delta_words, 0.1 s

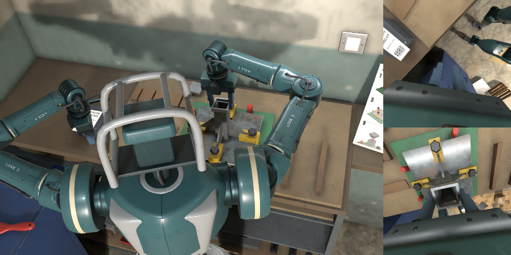R 4 1064 1014, 5 99 -9, 95 -7 -30, 57. L -428 1059 896, 0 100 0, 29 0 -96, 24. Base. Camera 1280, -7 76 65, 100 9 0

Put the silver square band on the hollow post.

R down 3 near 1 tipaway 3 tipleft 2 close 10 L right 0 B500500500
